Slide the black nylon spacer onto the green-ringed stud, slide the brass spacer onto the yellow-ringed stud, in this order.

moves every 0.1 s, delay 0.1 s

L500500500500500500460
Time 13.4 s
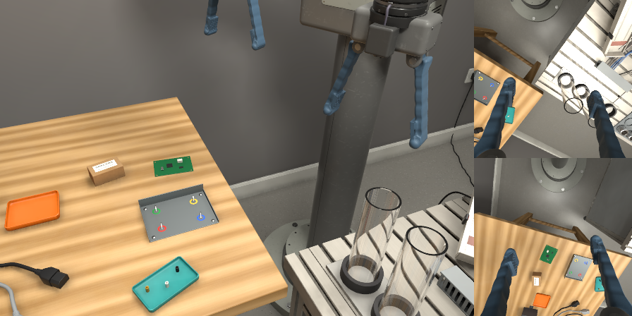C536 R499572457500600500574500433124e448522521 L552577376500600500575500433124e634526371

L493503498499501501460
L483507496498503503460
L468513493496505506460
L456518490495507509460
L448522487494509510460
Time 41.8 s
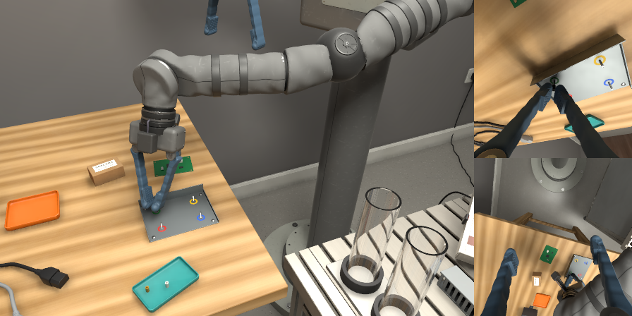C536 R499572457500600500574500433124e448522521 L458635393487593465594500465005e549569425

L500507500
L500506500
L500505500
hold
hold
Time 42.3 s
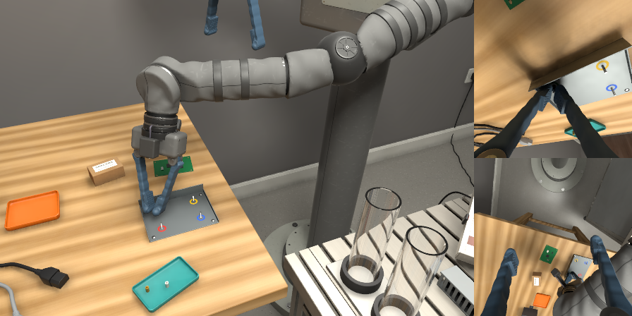C536 R499572457500600500574500433124e448522521 L458638393487593465594500465005e549569426

hold
L500501500500500500510
L500501500500500500504
hold
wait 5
L501492499
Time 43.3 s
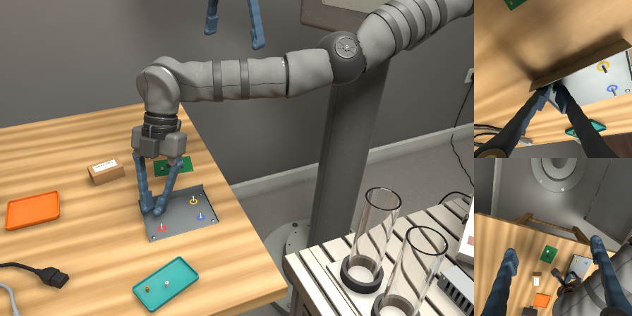C536 R499572457500600500574500433124e448522521 L458638393486593465593500464010e549569426

L501484498499501500500
L500476492499504501500e508498482
L500475485498509502500
L501478476497514504500
L501483471496517505500
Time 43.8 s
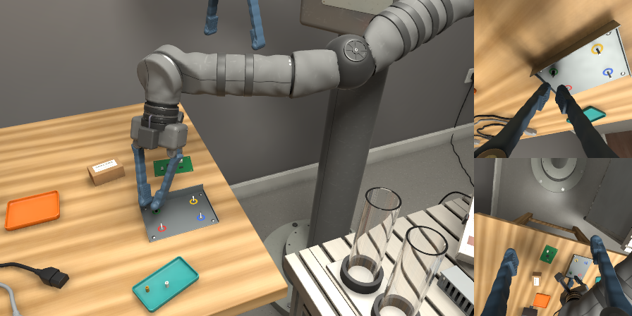C536 R499572457500600500574500433124e448522521 L458629389481592465590502456010e554570418

L502489467495519506500
L502491465495520506500
L502494465495521506500
L502495465495521506500
L502498465495520506500
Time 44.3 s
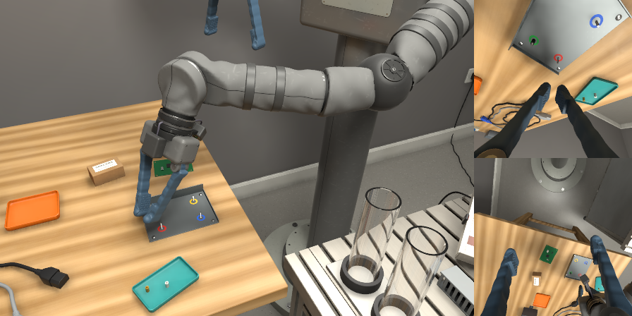C536 R499572457500600500574500433124e448522521 L459625374463587466573504431010e566573404

L502499465495520506500
L502500465495520506500
L502501465495520506500
L502503464495520506500
L502506465496520506500
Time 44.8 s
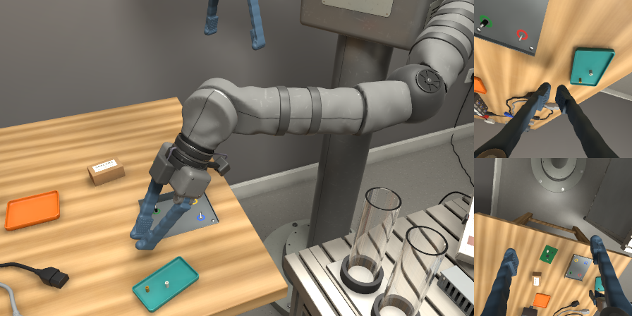C536 R499572457500600500574500433124e448522521 L460626359447581474549503413010e575574396

L502510467496520506500
L503513471495519506500
L502514479496516505500
L501514488496512504500
hold
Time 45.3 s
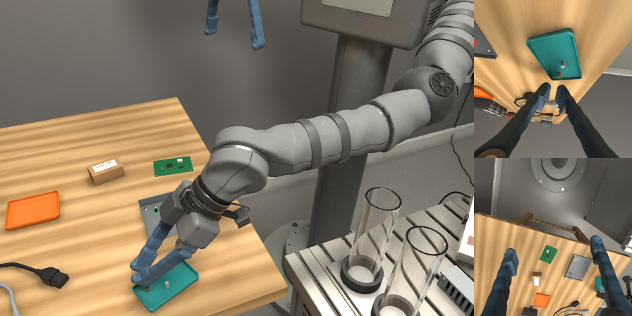C536 R499572457500600500574500433124e448522521 L461631348436575485524501403010e577574395

L500505499499503501500
hold
hold
hold
L500503499
L500506499
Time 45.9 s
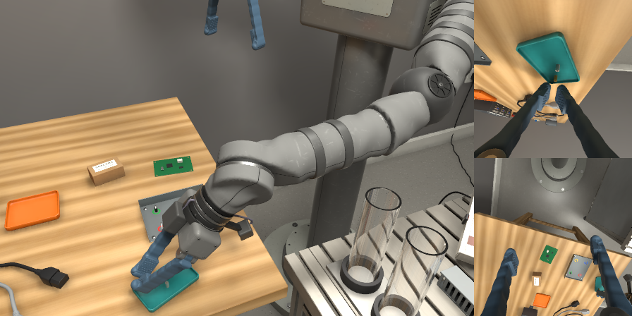C536 R499572457500600500574500433124e448522521 L461632347435574486521500402010e577574395

L500508499
L500509500
L500508500
L500507500
L500504500
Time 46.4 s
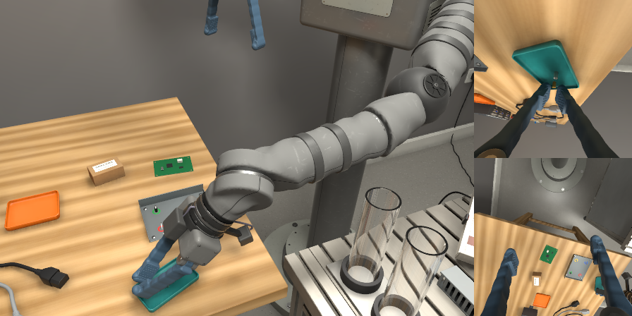C536 R499572457500600500574500433124e448522521 L461636347435574486521500402010e575575397

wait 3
L500501500500500500490
hold
L500500500
hold
hold
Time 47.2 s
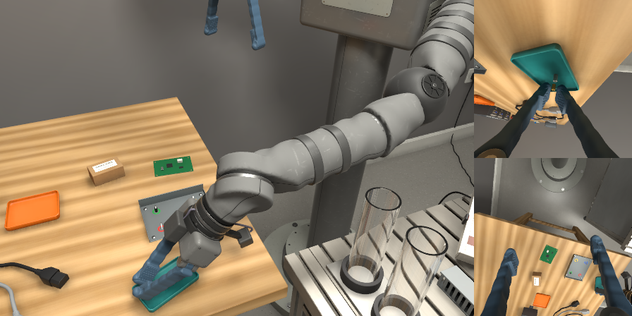C536 R499572457500600500574500433124e448522521 L461636347435574486522500402005e575575397

hold
L500497500
L500491500
L501484505
L503477513e520501486
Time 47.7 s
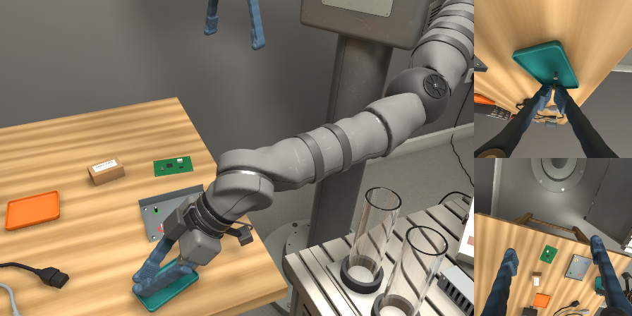C536 R499572457500600500574500433124e448522521 L461634347435574486522500402005e577575396

L508475528e530506483
L512477545500501500500e536511483
L516483558
L517489565
L518495567
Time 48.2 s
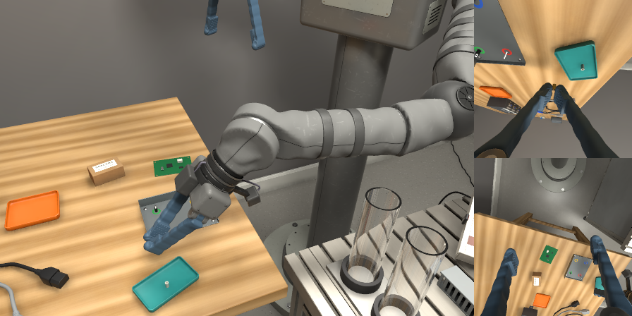C536 R499572457500600500574500433124e448522521 L466625366435574485521499402005e591580390

L517499568
L516503565
L515507561
L514511553
L511513544
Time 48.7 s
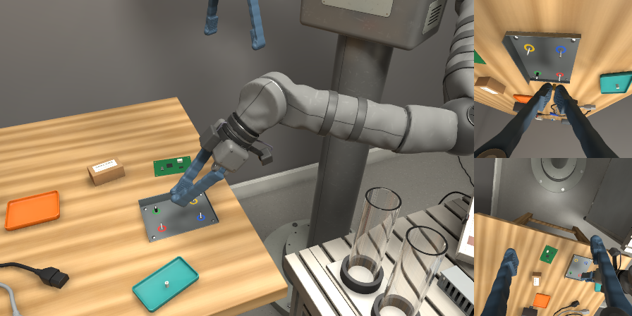C536 R499572457500600500574500433124e448522521 L473626393435574486521500402005e598588393

L508515532
L504514520
L502511510
hold
hold
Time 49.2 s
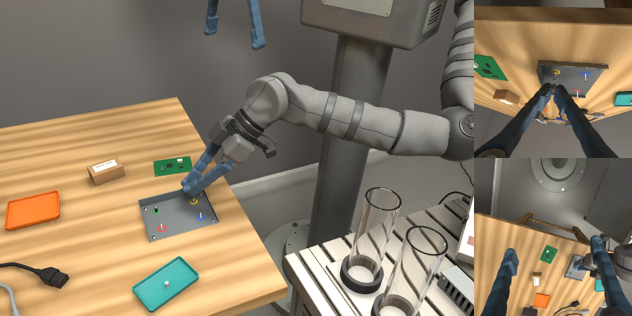C536 R499572457500600500574500433124e448522521 L475631402435574486521500402005e599593396

hold
L501502499500500498500
L501504499499500496500
L500504500
L500504500
L500503500
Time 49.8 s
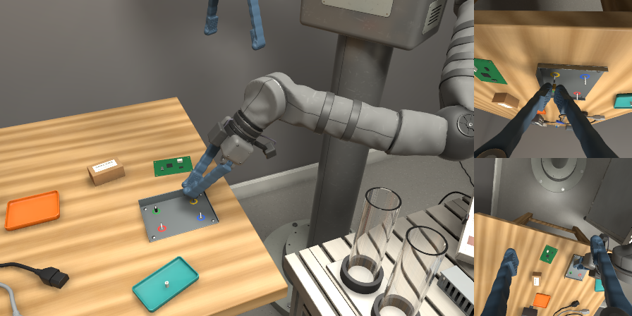C536 R499572457500600500574500433124e448522521 L475632402437576485521499402005e597592396

L500503500
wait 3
L500501501
L500501502
hold
L500501502
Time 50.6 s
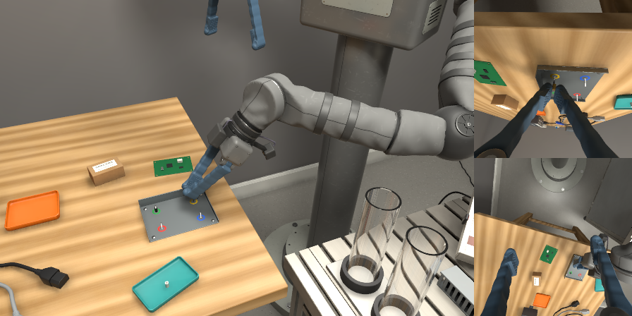C536 R499572457500600500574500433124e448522521 L475633402437576485521498402005e597592396

hold
L500502501
L500502500
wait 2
L500500499501500502500
L501498499501500504500
hold
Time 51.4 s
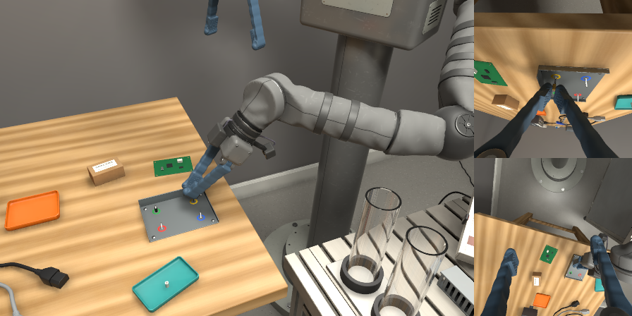C536 R499572457500600500574500433124e448522521 L475633403436576486521499402005e598593396

hold
L499500499
L499502500
L500502500
L500503500
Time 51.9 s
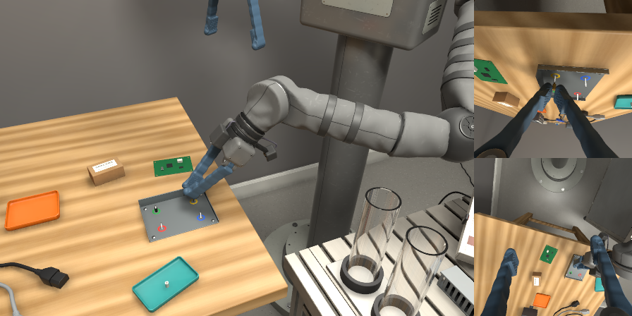C536 R499572457500600500574500433124e448522521 L475633402435574486521500402005e599593396

hold
hold
L501501500
hold
hold
L501501499
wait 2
L500502500
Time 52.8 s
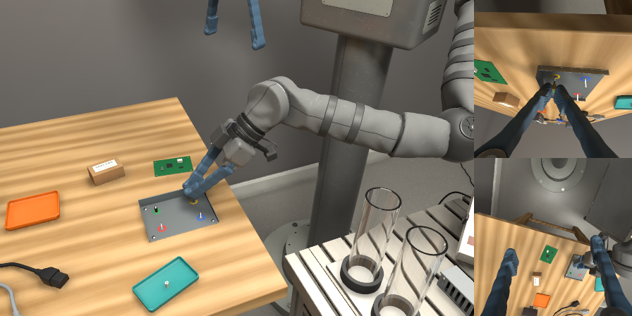C536 R499572457500600500574500433124e448522521 L475633402434574486521500402005e600593396

hold
hold
L499501500502500498500
L499499500504500496500
hold
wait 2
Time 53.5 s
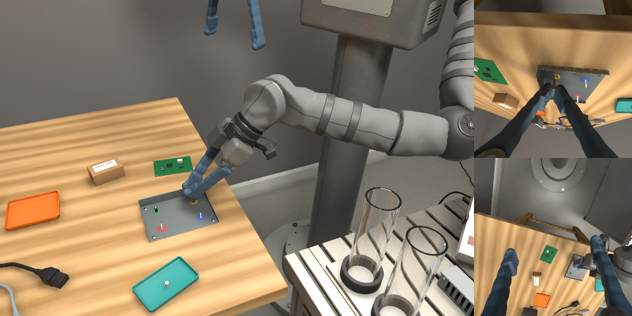C536 R499572457500600500574500433124e448522521 L475633402437577489521503402005e598592396

L500501500
hold
L500502500
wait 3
L499501499
hold
L498501499
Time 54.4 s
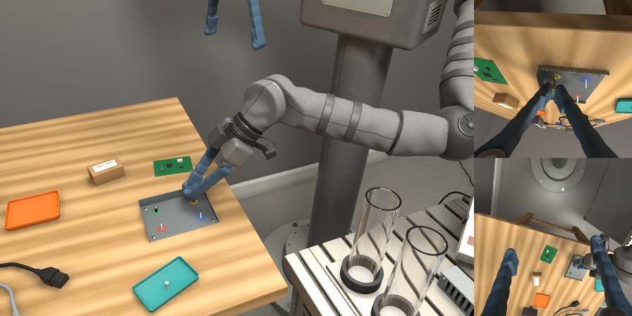C536 R499572457500600500574500433124e448522521 L475633402437577489521503402005e598592396

hold
hold
L500501500
L500502500
hold
hold
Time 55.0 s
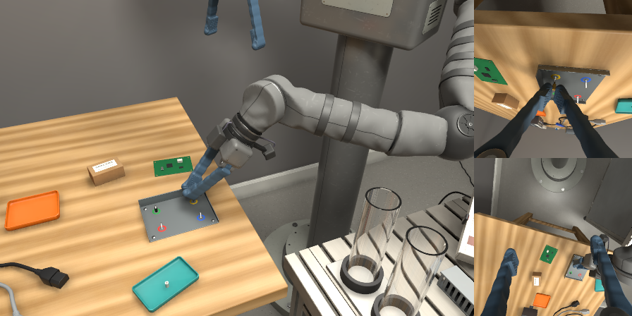C536 R499572457500600500574500433124e448522521 L475634402437577489521503402005e598592396

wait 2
L500502500
L500504500
L500506500
L500507500
L500508500
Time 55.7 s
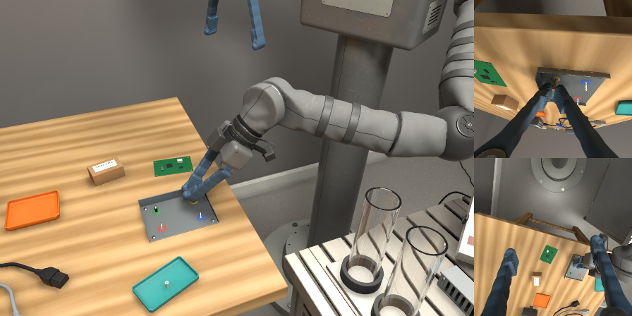C536 R499572457500600500574500433124e448522521 L475635402437577488521503402005e598593396

L500510500
hold
hold
hold
hold
L500500500500500500510
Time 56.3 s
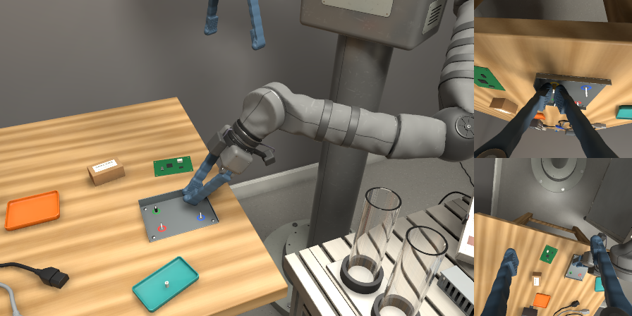C536 R499572457500600500574500433124e448522521 L475637402437577489521503402005e598594397

L500500500500500500504
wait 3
L500501499
hold
hold
L500494500
L500487500
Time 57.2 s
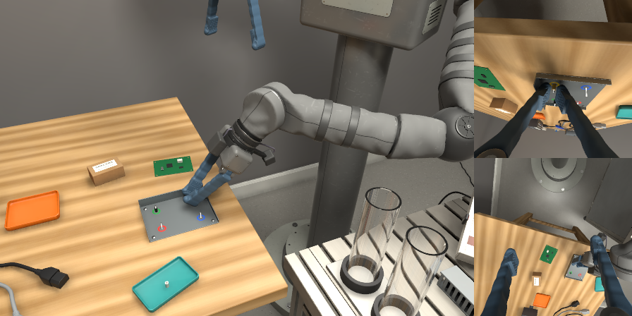C536 R499572457500600500574500433124e448522521 L475637402437577489521503402010e598593397

L501474501e498488491
L503465501500500500540
L507459502500500500540
L511458504501500499540
L516459506501500499540
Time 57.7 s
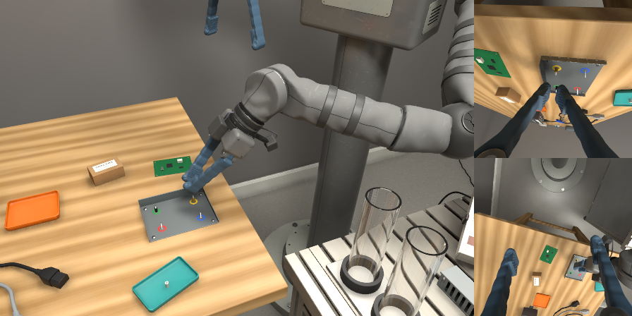C536 R499572457500600500574500433124e448522521 L476624403437577488521503402010e598588392

L519462508500500500540
L521468508500500500540
L519474508500500500540
L513484505500500499540
L506492503500500499540
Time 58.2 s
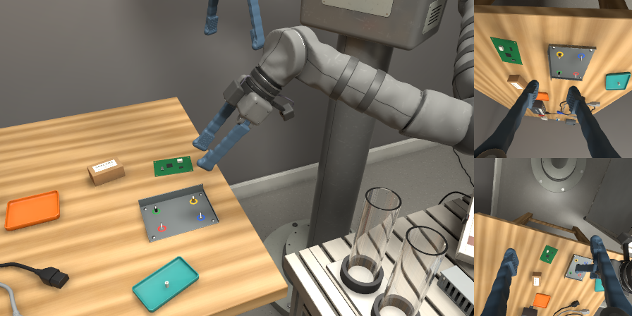C536 R499572457500600500574500433124e448522521 L484609406437577488521503402050e602583388

L502498501500500499540
L500500500500500500540
L500500500500500500530
hold
hold
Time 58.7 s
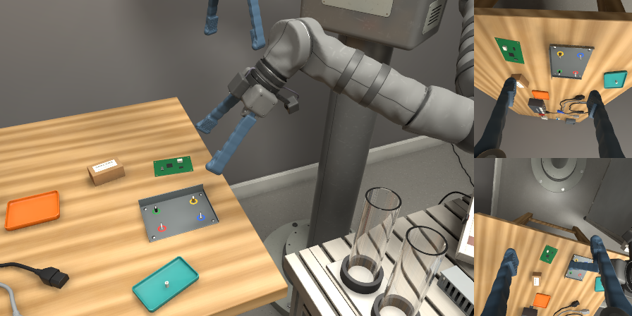C536 R499572457500600500574500433124e448522521 L485608406437577488521503402124e601583388

hold
hold
hold
hold
hold
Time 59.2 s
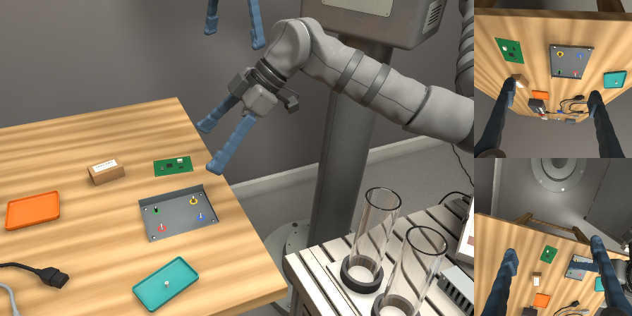C536 R499572457500600500574500433124e448522521 L485608406437577488521503402124e601583388

hold
hold
hold
hold
hold
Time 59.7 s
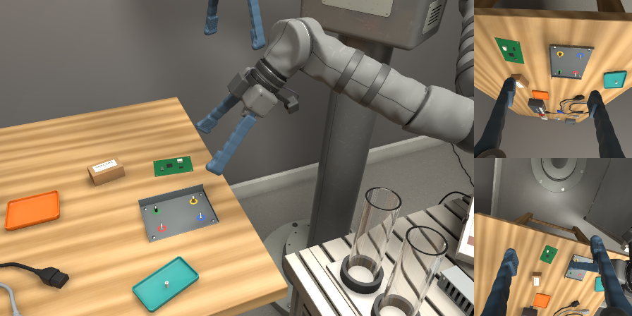C536 R499572457500600500574500433124e448522521 L485608406437577488521503402124e601583388

done
